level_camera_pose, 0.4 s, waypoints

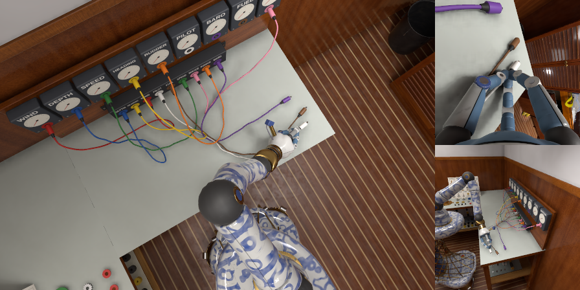R 269 1148 255, 58 57 58, 81 -42 -41, 0, tips 0 -4 148, 4 5 148, -6 5 148. Base. Camera 2018, 0 98 18, 100 0 0
R567787314558557558581458459000t500500500i500500500m500500500 B500500500

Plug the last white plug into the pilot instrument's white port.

R567782314557557558582458460019t500519489i479486484m522486484
